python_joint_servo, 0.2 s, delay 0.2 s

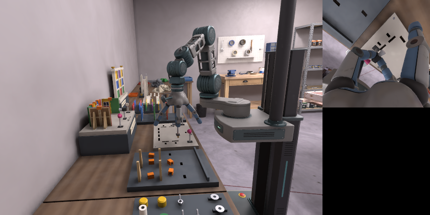R joints 39 -90 7 122 0 50 137, 388 140 106, 1 1 -100, 7 -100 -1, 9, tips 0 -13 156, 107 0 151, 0 15 157, -107 0 151. Torso joints 573. Base. Camera 421 988 402, 5 -97 -24, -100 -4 -5
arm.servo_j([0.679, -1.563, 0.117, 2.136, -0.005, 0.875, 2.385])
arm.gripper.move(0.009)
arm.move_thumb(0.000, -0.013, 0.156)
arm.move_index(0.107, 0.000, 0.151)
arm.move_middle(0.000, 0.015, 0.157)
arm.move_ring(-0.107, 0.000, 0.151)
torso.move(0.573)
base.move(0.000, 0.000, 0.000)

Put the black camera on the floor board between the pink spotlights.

arm.servo_j([0.872, -1.610, -0.081, 2.380, -0.007, 0.838, 2.241])
arm.gripper.move(0.000)
arm.move_thumb(0.000, 0.011, 0.139)
arm.move_index(0.098, 0.000, 0.156)
arm.move_middle(0.000, -0.023, 0.127)
arm.move_ring(-0.098, 0.000, 0.156)
